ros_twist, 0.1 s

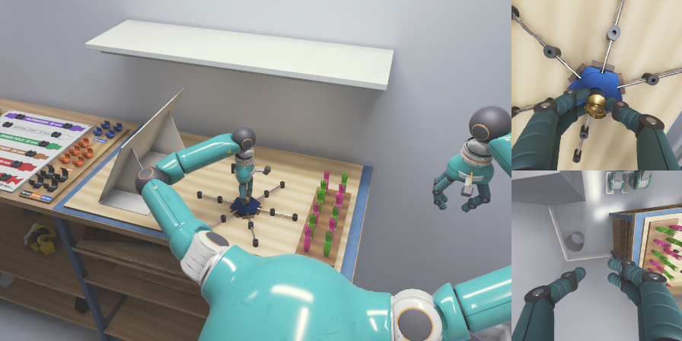R 358 -272 330, 16 1 -99, 0 100 1, 31, tips 0 -25 145, 12 24 147, -12 23 147. L 476 312 61, 0 0 -100, -96 -27 0, 18, tips 0 19 145, 12 -17 147, -12 -16 147. Base. Camera -486 -124 975, 74 30 -60, 38 -92 0

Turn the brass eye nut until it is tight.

right_twist: {linear: {x: 0.000, y: 0.000, z: 0.000}, angular: {x: 0.00, y: 0.00, z: 0.00}}
right_gripper: {position: 0.031}
right_thumb: {thumb_x: 0.000, thumb_y: 0.000, thumb_z: 0.000}
right_index: {index_x: 0.000, index_y: 0.000, index_z: 0.000}
right_middle: {middle_x: 0.000, middle_y: 0.000, middle_z: 0.000}
left_twist: {linear: {x: 0.002, y: 0.000, z: 0.006}, angular: {x: 0.00, y: 0.00, z: 0.00}}
left_gripper: {position: 0.021}
left_thumb: {thumb_x: 0.000, thumb_y: 0.017, thumb_z: 0.003}
left_index: {index_x: 0.000, index_y: -0.025, index_z: 0.004}
left_middle: {middle_x: 0.000, middle_y: -0.016, middle_z: 0.004}
cmd_vel: {linear: {x: 0.000, y: 0.000}, angular: {z: 0.00}}
